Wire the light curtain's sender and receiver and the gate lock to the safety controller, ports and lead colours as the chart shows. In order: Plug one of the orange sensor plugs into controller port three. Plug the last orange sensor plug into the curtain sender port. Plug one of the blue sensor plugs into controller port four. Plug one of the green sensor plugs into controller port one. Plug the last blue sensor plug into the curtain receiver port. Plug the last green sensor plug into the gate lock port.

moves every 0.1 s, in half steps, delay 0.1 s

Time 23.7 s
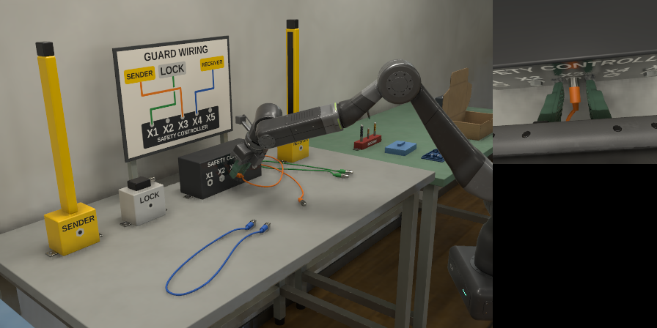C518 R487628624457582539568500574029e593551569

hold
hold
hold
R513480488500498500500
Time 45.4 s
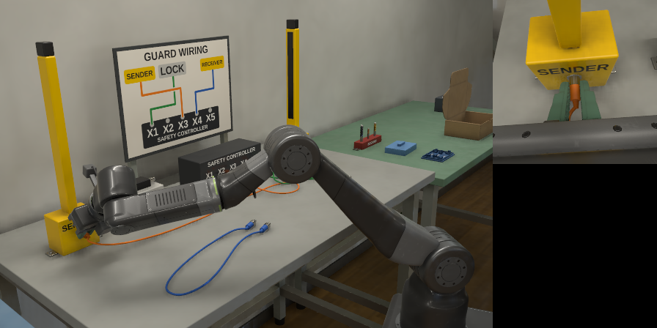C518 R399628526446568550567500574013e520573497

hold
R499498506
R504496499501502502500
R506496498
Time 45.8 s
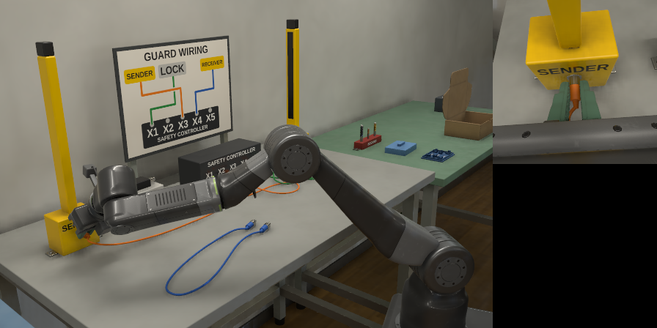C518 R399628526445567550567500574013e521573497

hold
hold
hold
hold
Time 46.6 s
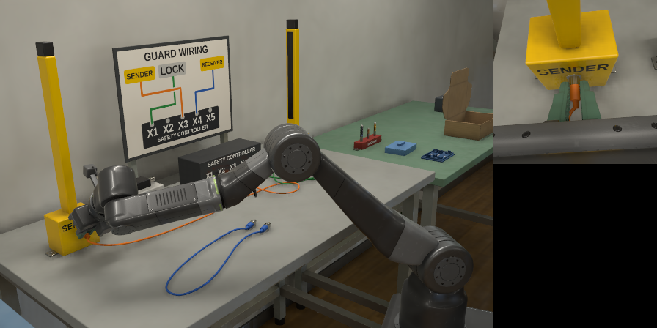C518 R399628526445568550567500574013e521573497

hold
hold
hold
hold
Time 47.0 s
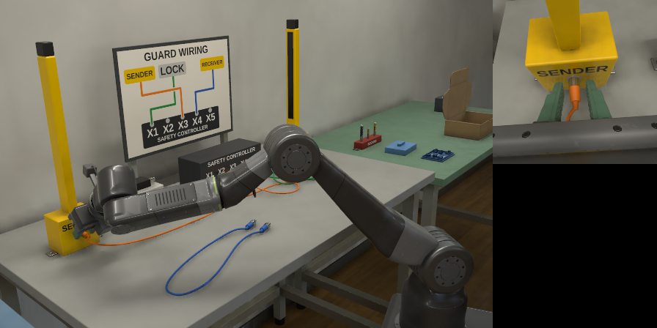C518 R399628526446567550567500574029e521573497

hold
R503498501
hold
R504496502
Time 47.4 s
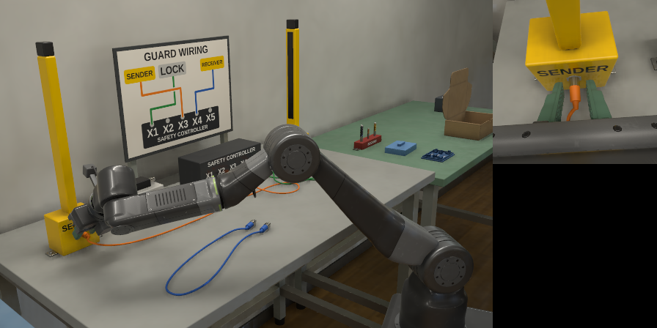C518 R399628526446567550567500574029e521573497

hold
hold
hold
hold
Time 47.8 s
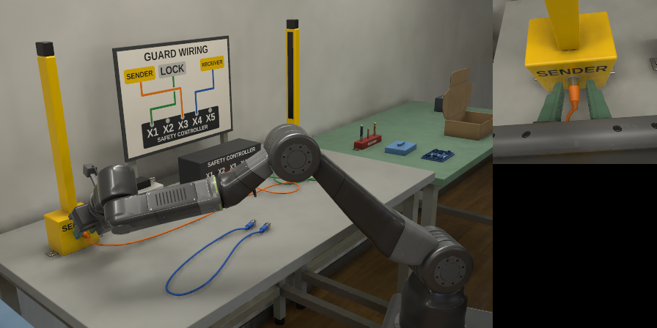C518 R399628526445567550567500574029e521573497

R503498501
hold
hold
hold
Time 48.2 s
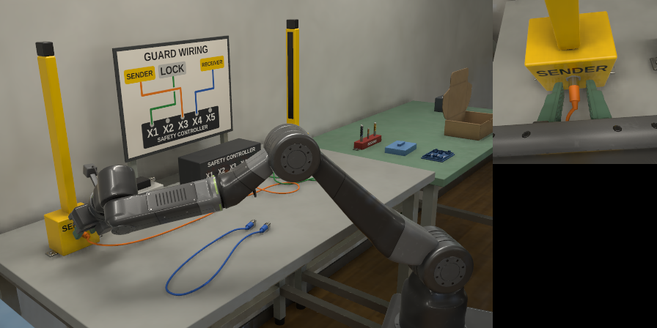C518 R399628526446567550567500574029e521573497

hold
hold
hold
hold
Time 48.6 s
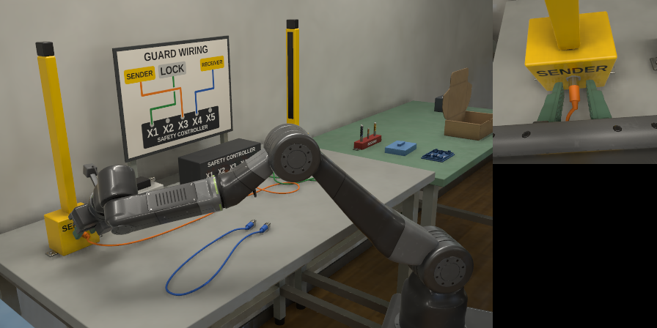C518 R399628526445567550567500574029e521573497

hold
hold
hold
hold
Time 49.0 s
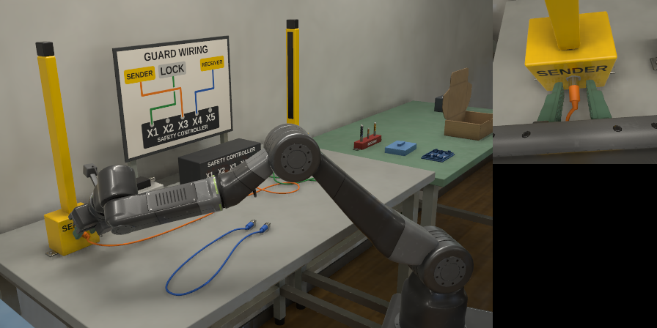C518 R399628526445567550567500574029e521573497

hold
hold
hold
hold
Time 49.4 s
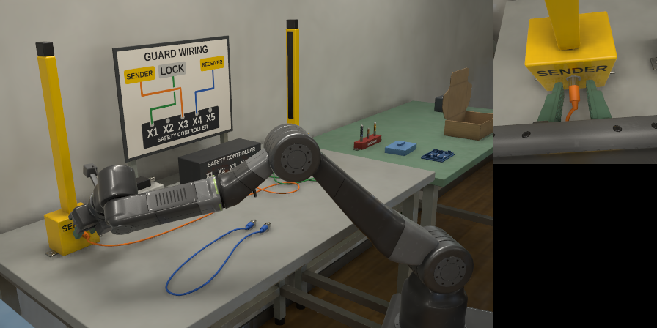C518 R399628526445567550567500574029e521573497

hold
hold
hold
hold
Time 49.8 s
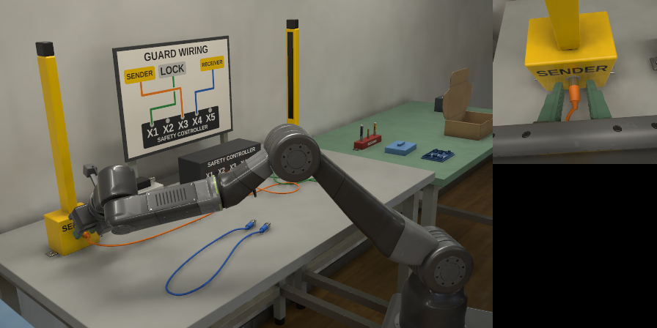C518 R399628526445567550567500574029e521573497

hold
hold
hold
hold
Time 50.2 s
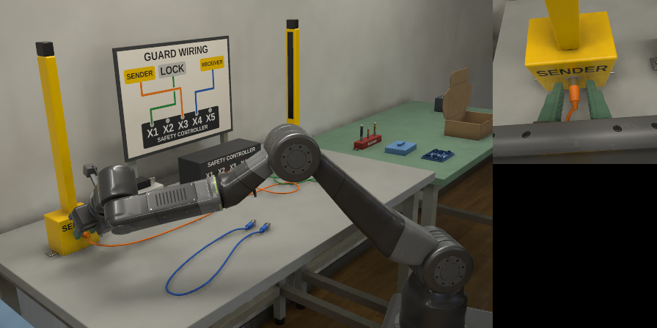C518 R399628526445567550567500574029e521573497

hold
hold
hold
hold
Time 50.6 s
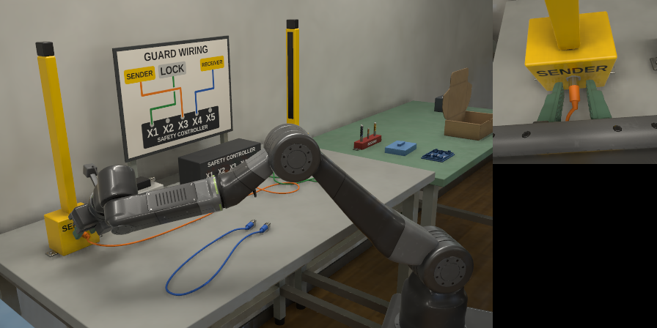C518 R399628526445567550567500574029e521573497

hold
hold
hold
hold
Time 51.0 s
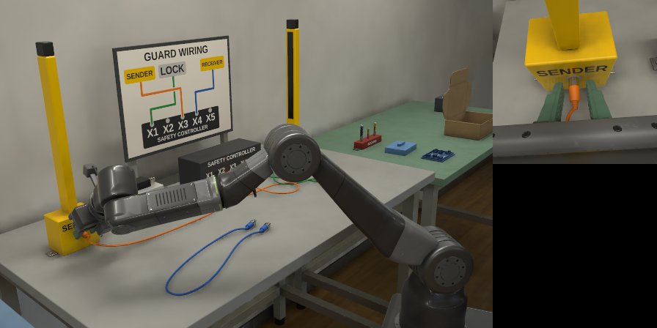C518 R399628526445567550567500574029e521573497

hold
hold
hold
hold
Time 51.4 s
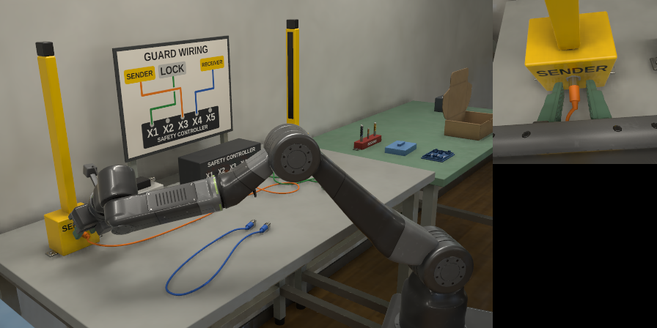C518 R399628526445567550567500574029e521573497

hold
hold
hold
hold
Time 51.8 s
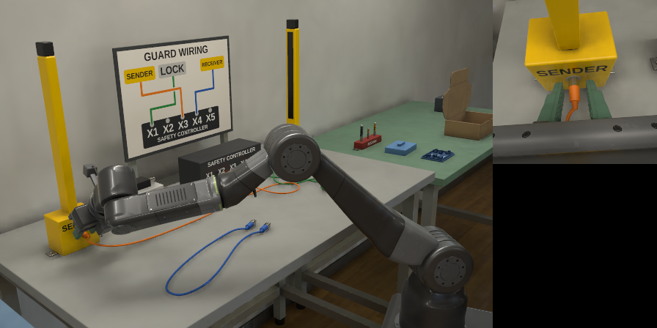C518 R399628526445567550567500574029e521573497

hold
hold
hold
hold
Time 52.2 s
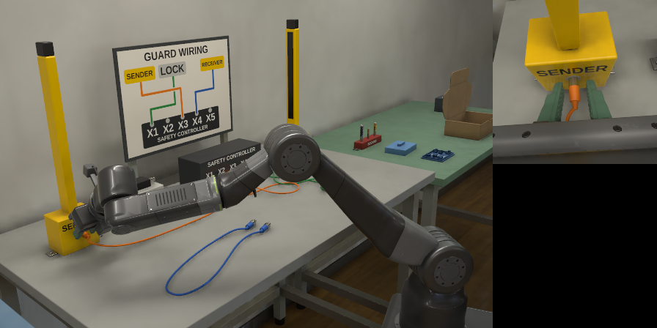C518 R399628526445567550567500574029e521573497

hold
hold
hold
hold
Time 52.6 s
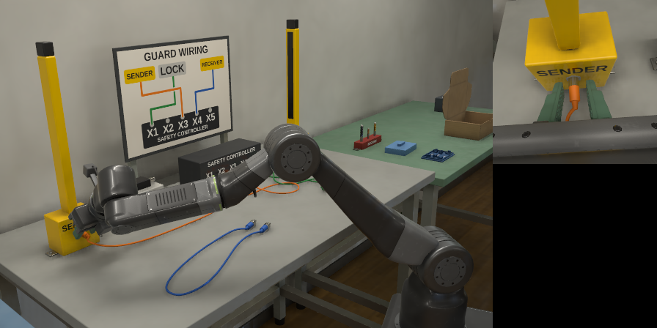C518 R399628526445567550567500574029e521573497

hold
hold
hold
hold
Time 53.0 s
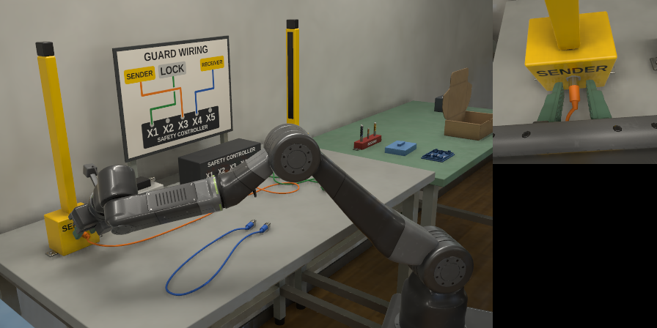C518 R399628526445567550567500574029e521573497

hold
R515480490
R529460483500502500500
R548450482500514500500
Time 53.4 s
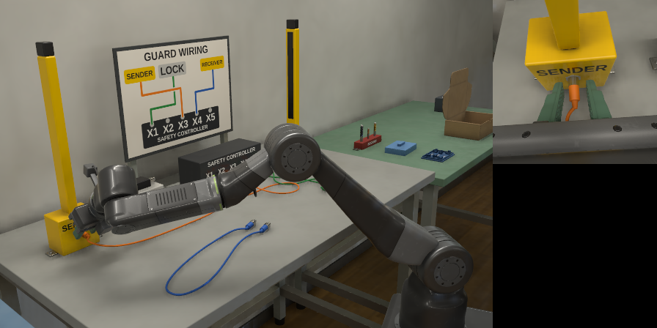C518 R400625525446567550567500574029e524569496

R565458490500526500500
R580468498498532501500
R591478507500534500500
R598488517500536500500
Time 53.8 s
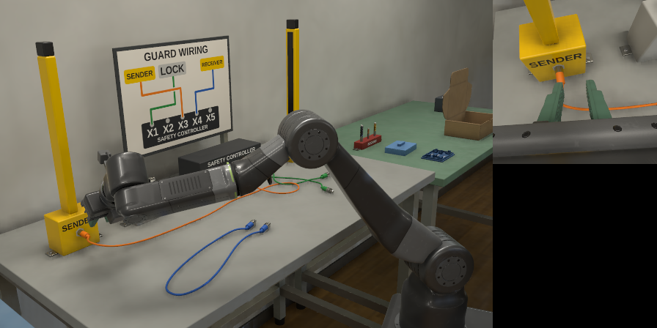C518 R412618523454567558578500563029e530564495

R599496519500536500500
R600500520499538498500
R599502523499538498500
R598504524500536500500
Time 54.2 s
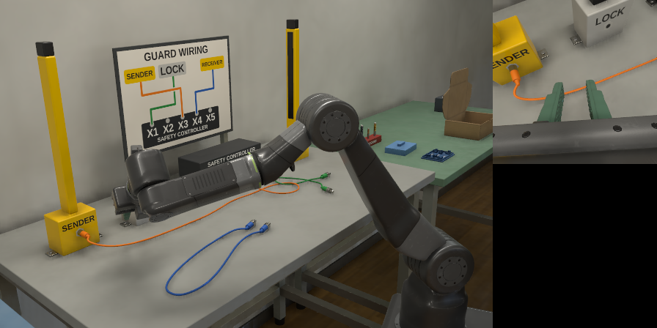C518 R435617527473567569593500537029e541555495

R598504524500536500500
R599504523499538498500
R599506523499538498500
R599508523499538498500
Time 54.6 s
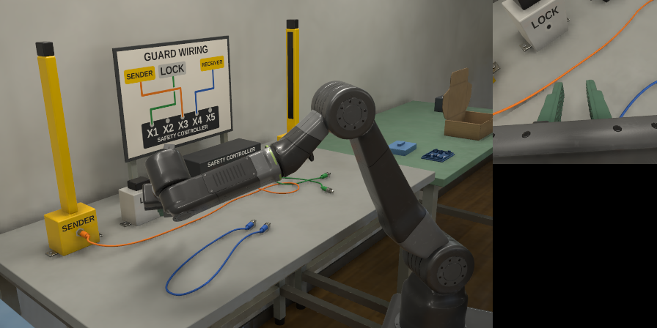C518 R456618531491568573599501511029e548549496

R600508520500536500500
R600510520500536500500
R598512521499538498500
R597518520499538498500
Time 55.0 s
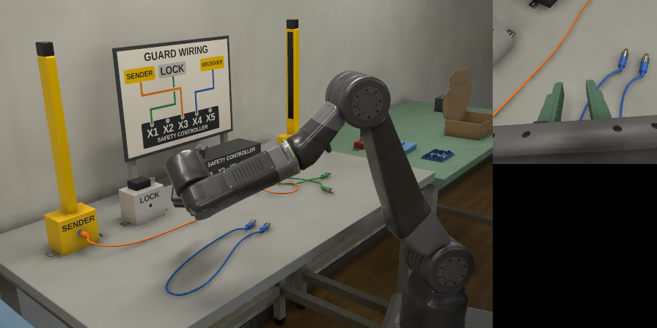C518 R477620536511567573599501485029e555545499

R595520516499536498500
R588520516500534500500
R576518514500530500500
R563516511499526498500
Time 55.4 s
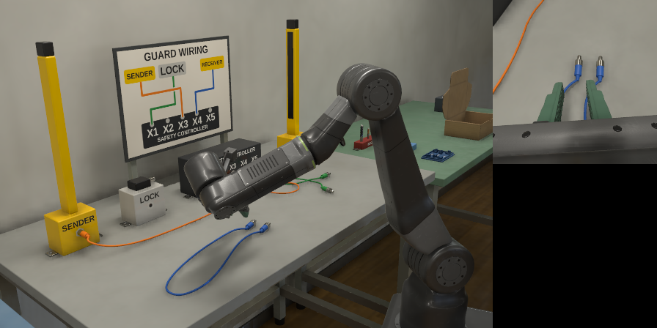C518 R493624539527568569593501463029e559543501

R549512509499520498500
R528508506
hold
hold
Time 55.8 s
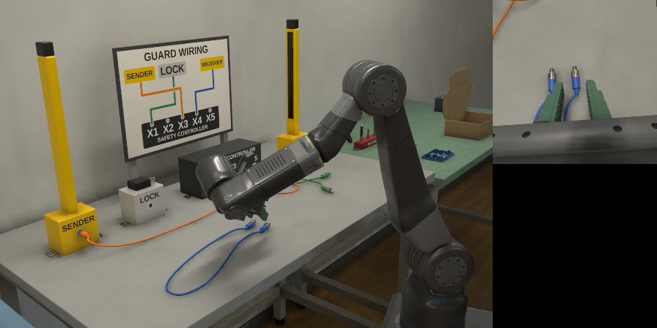C518 R504627541537568564587500451029e562542502

hold
hold
R509514511
R514528522500498500500
R517536525500496500500
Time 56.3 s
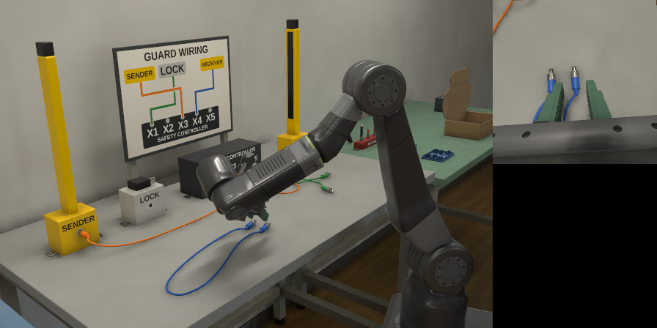C518 R504628541537568564587500451029e561542502

R514536522
R510532515
R507524510
R504514507
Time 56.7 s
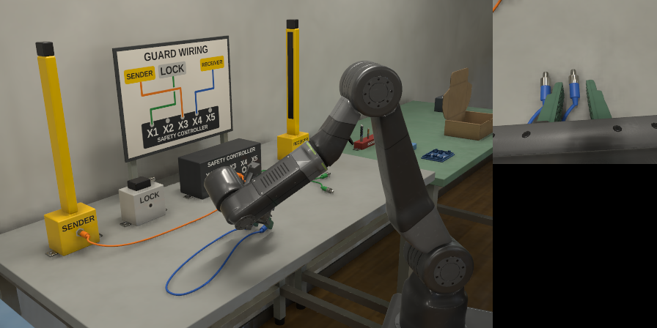C518 R507636546536567565588500452029e559543504

hold
hold
R502498499499500503471
hold
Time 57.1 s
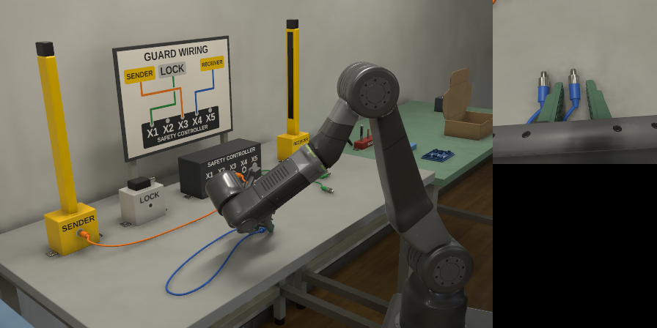C518 R507637547536567565588500452029e559543504

R502498499500498500500
hold
R501498502500500500500
hold
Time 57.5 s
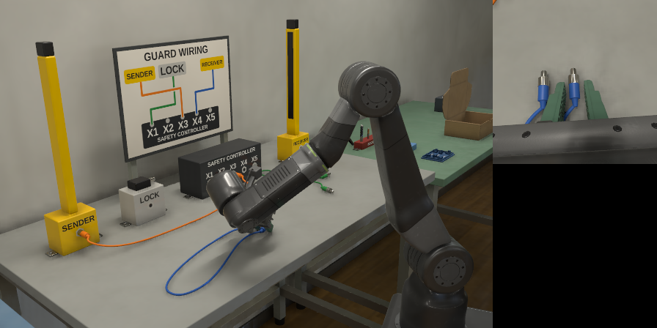C518 R507637547535568565588500453013e559543504

hold
R502500499
hold
hold
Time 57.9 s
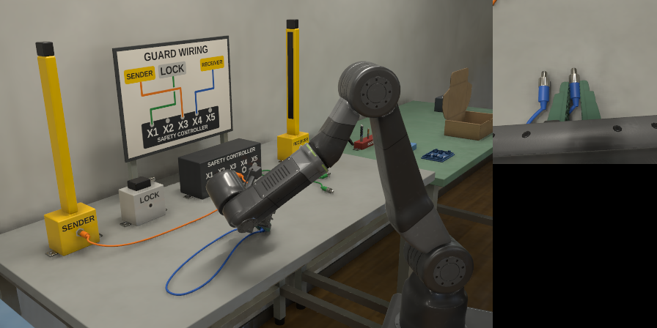C518 R507637547535568565588500452012e559543504

hold
R502474506500498500500
R502448513500494500500
R508432526500482500500
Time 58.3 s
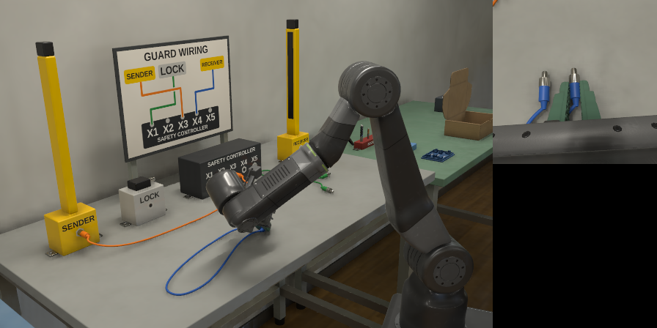C518 R507636547535568565588500453012e560542504

R516432539500470500500
R529444558500466500500
R539462573500464500500
R543480579500462500500
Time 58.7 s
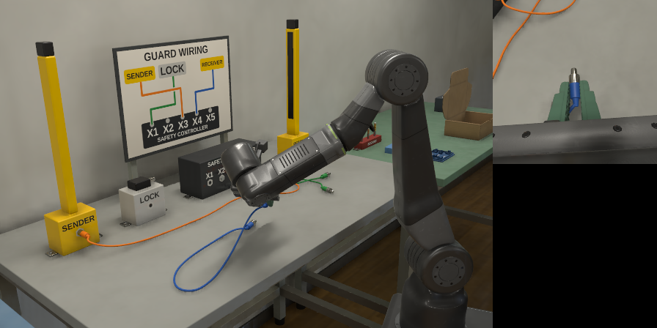C518 R511621558520568570596500473012e580536508

R546494580501460502500
R544504581501460502500
R541508583500462500500
R530508586500462500500
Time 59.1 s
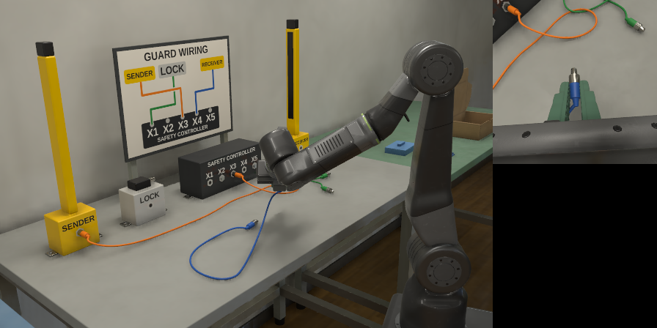C518 R519620573501568573600500499012e594534510

R518508589500462500500
R503508592500462500500
R490506593500462500500
R474504591501462502500
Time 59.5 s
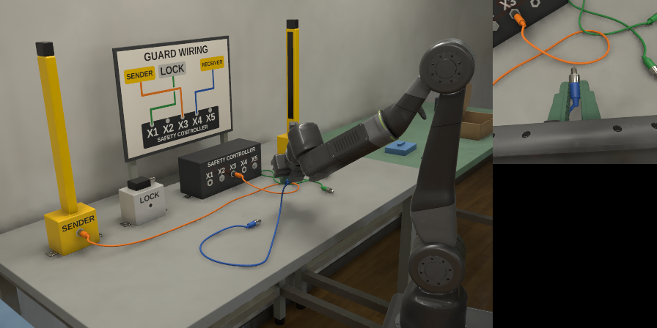C518 R523622592481569570596500527012e599534510

R464504586501462502500
R458504578500466500500
R459504568500470500500
R461508561500470500500
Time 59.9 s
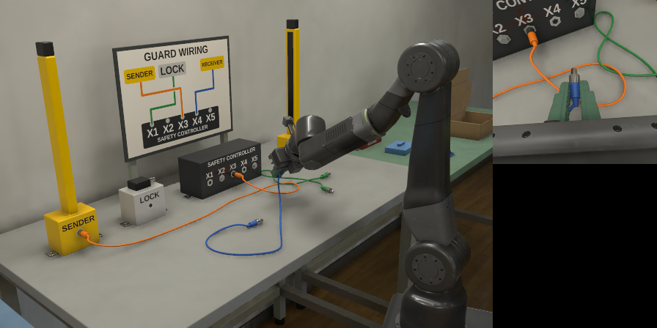C518 R516623610462569562586500552012e591535518

R462514559500472500500
R464520550500474500500
R470526534500476500500
R479522519500482500500
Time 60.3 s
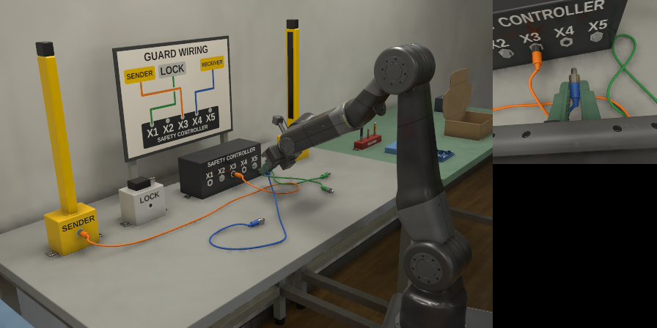C518 R508626623450569553573500568012e583537528

R490512507
hold
hold
hold
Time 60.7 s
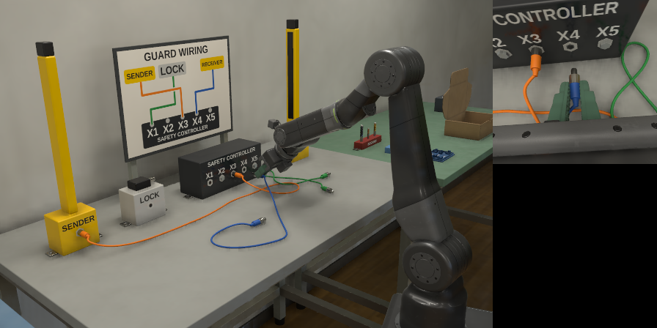C518 R505630626446569549568500574012e580539532

hold
hold
R501498497
R499498496
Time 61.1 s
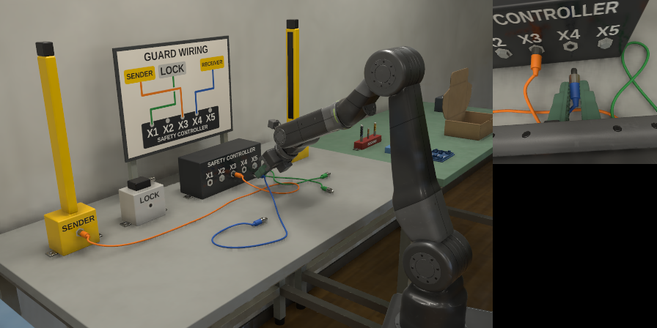C518 R505630625446569549568500574012e580539532

hold
hold
hold
hold
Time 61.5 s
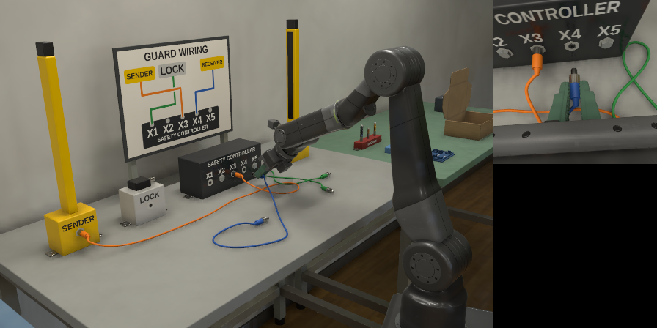C518 R505630625446569549568500574012e580539531

hold
hold
hold
hold
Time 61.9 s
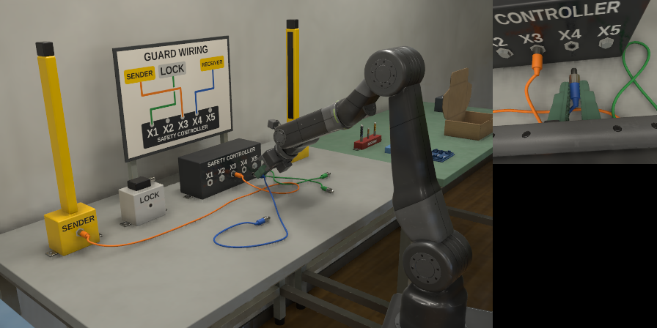C518 R505630625446569549568500574012e580539531

hold
R493496507
R484492515501498502500
R481492518
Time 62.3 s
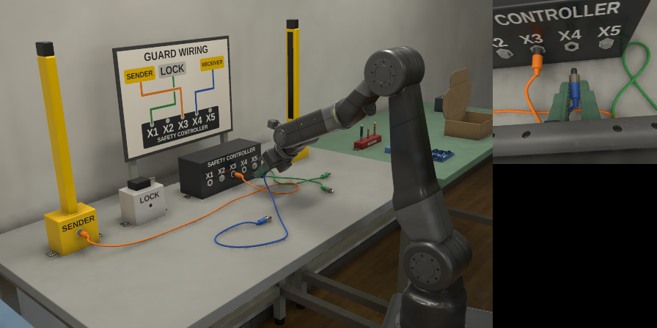C518 R504629626446569549567500574012e578539533

R479492516
R481496515503500501500
R486498512
R489496509
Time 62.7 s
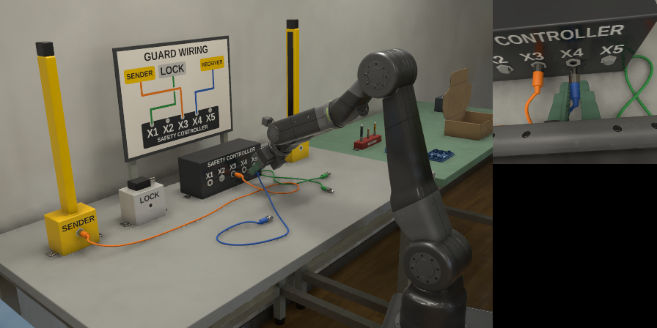C518 R500629630446568549567500574012e576541535

R491496508
R491500508
R488500510
R486500512
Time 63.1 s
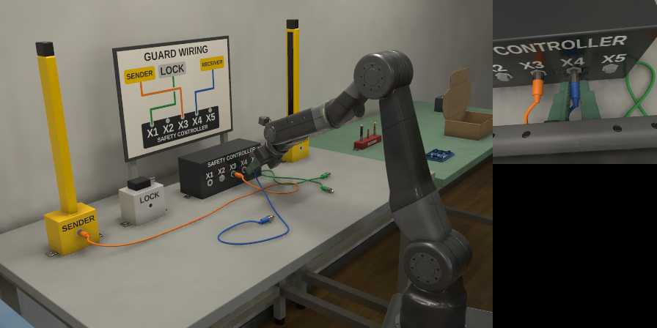C518 R498628632446568549567500574012e574541537

R486500514501500502500
R482502517502500503500
R484502515
hold
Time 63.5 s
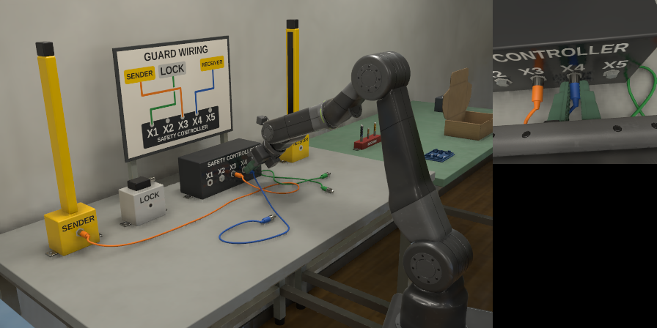C518 R497628633446569548567500574012e573542538

R484502515505500504500
hold
hold
hold
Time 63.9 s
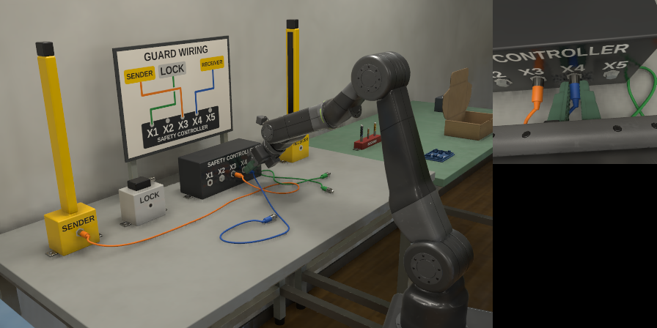C518 R496628633446568549567500575012e573542538

hold
R496502505502502503500
R503500498501502502500
R505500497
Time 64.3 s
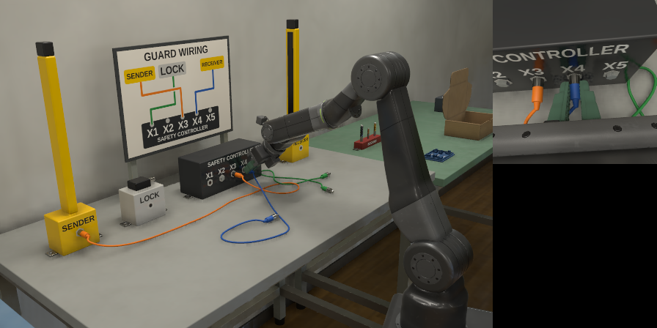C518 R496628633445568549567500574012e574542537

R505500497500500500500
hold
hold
hold
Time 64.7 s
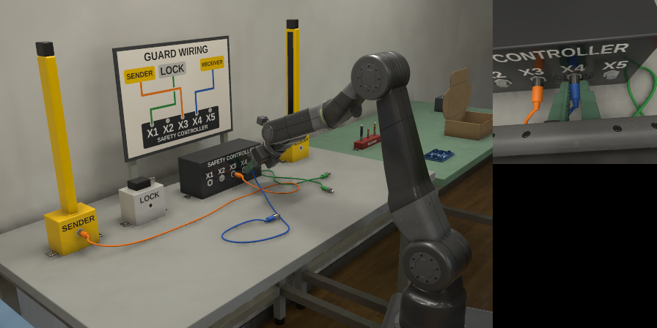C518 R496628633445568549567500574012e574542537

hold
R503500498
R500500500499500498517
hold
hold
